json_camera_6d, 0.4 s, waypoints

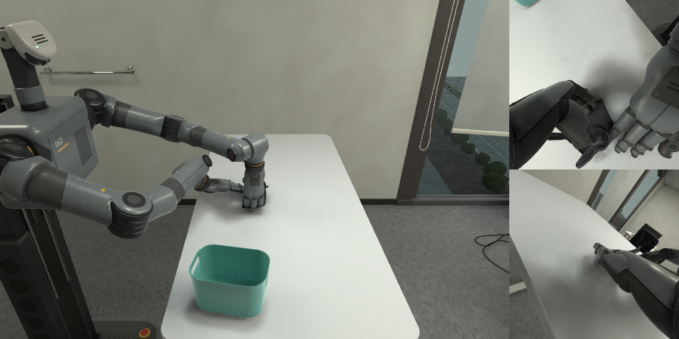R -122 122 1316, 11 79 60, 87 -37 33, 27, tips 58 103 74, 33 140 100, 6 153 101, -22 144 97. L -20 92 1252, -6 37 93, -8 -93 37, 43, tips 17 -15 124, 26 -75 125, 6 -73 125, -15 -74 121. Camera 711, -1 -88 -47
{"right": {"position": [-0.122, 0.122, 1.316], "rotation": [-0.481, -0.488, 0.728, 0.870, -0.366, 0.330], "gripper": 0.027, "thumb": [0.058, 0.103, 0.074], "index": [0.033, 0.140, 0.100], "middle": [0.006, 0.153, 0.101], "ring": [-0.022, 0.144, 0.097]}, "left": {"position": [-0.020, 0.092, 1.252], "rotation": [-0.994, 0.054, -0.090, -0.084, -0.927, 0.366], "gripper": 0.043, "thumb": [0.017, -0.015, 0.124], "index": [0.026, -0.075, 0.125], "middle": [0.006, -0.073, 0.125], "ring": [-0.015, -0.074, 0.121]}}

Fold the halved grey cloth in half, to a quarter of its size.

{"right": {"position": [-0.123, 0.124, 1.318], "rotation": [-0.483, -0.492, 0.725, 0.872, -0.352, 0.341], "gripper": 0.026, "thumb": [0.058, 0.103, 0.074], "index": [0.033, 0.143, 0.096], "middle": [0.006, 0.153, 0.101], "ring": [-0.021, 0.139, 0.102]}, "left": {"position": [-0.019, 0.095, 1.249], "rotation": [-0.994, 0.053, -0.092, -0.084, -0.927, 0.366], "gripper": 0.050, "thumb": [0.017, -0.016, 0.124], "index": [0.026, -0.081, 0.125], "middle": [0.006, -0.083, 0.124], "ring": [-0.016, -0.079, 0.121]}}
